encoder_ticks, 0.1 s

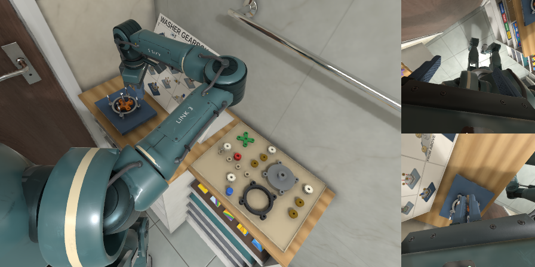R joints 103 43 -103 99 -81 85 -29, 475 -192 146, 0 0 -100, -99 12 0, 6. L joints 167 54 -110 110 -33 115 -119, 240 243 453, 0 0 -100, 0 -100 0, 110. Torso joints 373. Base. Camera -56 -344 679, 57 -7 -82, -2 -100 8
3222,2533,876,3171,1128,3013,1721,6,3943,2663,793,3296,1673,3359,694,110,373,0,0,2048

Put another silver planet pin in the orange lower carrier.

3207,2416,890,3058,1142,3016,1793,0,3942,2663,793,3296,1673,3359,694,110,373,0,0,2048
